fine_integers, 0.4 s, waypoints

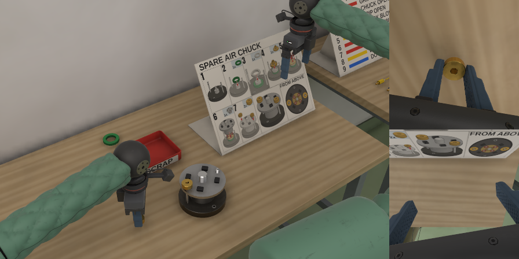R 532 -680 245, 0 0 -100, 0 -100 0, 110. L 591 -62 49, 0 0 -100, -70 72 0, 29. Camera -40 418 986, 52 -57 -64, -75 -67 -1
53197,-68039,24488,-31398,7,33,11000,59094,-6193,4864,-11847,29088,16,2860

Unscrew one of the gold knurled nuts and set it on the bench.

53183,-68036,24471,-31409,1,17,11000,59091,-5992,3478,-10532,29601,56,1908
